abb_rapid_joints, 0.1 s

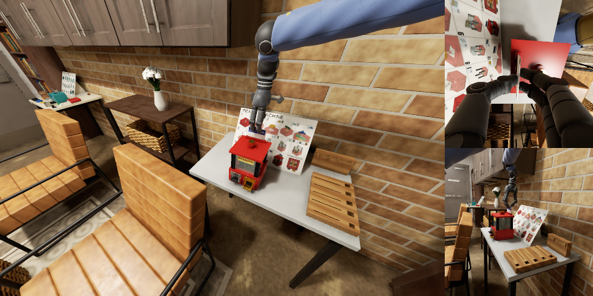R joints 129 24 -123 97 -71 38 4, 757 -137 241, -8 4 -100, -90 43 9, 0, tips 0 -12 175, 15 9 177, -15 8 177. Torso joints 602. Base. Head 4 37. Camera 128 -22 587, 80 7 -60, 7 -100 -2
MoveAbsJ [129.3,24.2,-123.1,97.5,-71.1,38.0,3.9], vmax, fine, tool0;
g_MoveTo 0.0;
Set_thumb [0.0,-11.6,175.0];
Set_index [15.2,8.5,177.0];
Set_middle [-15.2,8.4,177.2];
Set_torso [601.8];
Set_base [0.0,0.0,0.0];
Set_head [4.0,37.1];

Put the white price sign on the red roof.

MoveAbsJ [129.2,24.3,-123.1,97.8,-71.1,37.7,4.1], vmax, fine, tool0;
Set_thumb [0.0,0.1,169.8];
Set_index [15.2,-0.7,173.1];
Set_middle [-15.2,-0.9,173.3];
